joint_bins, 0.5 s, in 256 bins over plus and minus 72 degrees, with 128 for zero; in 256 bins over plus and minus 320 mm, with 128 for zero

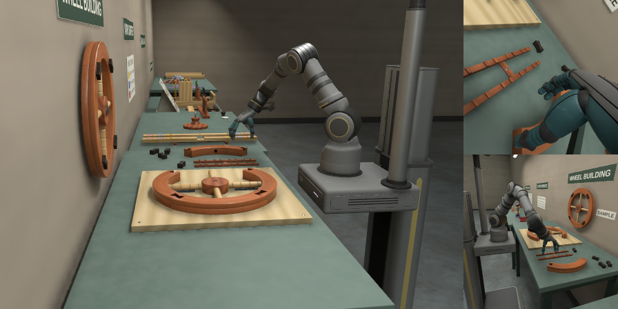R joints 36 32 -37 97 63 67 -111, 336 -356 91, 0 0 -100, 98 18 0, 68, tips 13 -1 105, 17 79 106, 3 80 106. Torso joints 523. Base. Camera 610 1320 463, -13 -96 -26, -99 13 1

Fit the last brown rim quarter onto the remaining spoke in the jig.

113 124 122 135 137 91 172 214 128 128 128 128 128 128 128 128 128 128 128 128 128
